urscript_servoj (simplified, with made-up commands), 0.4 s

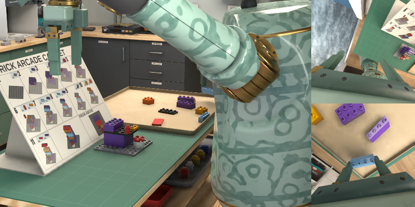R joints 125 111 -113 77 -134 109 -118, 233 -722 53, -1 -1 -100, 78 -62 0, 63. L joints 142 44 -110 104 160 -116 94, 446 216 307, 0 0 -100, 0 -100 0, 110. Torso joints 289. Base. Camera 51 1220 499, 19 -95 -25, -98 -20 1
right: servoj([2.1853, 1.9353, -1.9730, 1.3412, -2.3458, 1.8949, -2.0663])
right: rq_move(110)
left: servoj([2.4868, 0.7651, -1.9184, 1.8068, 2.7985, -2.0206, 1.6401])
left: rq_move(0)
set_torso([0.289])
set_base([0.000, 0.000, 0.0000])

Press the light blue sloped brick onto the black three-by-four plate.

right: servoj([2.1899, 1.9725, -1.9220, 1.4937, -2.4155, 1.9956, -1.9639])
right: rq_move(133)
left: servoj([2.4857, 0.7655, -1.9184, 1.8067, 2.7976, -2.0202, 1.6395])
set_base([0.000, 0.000, -0.0001])
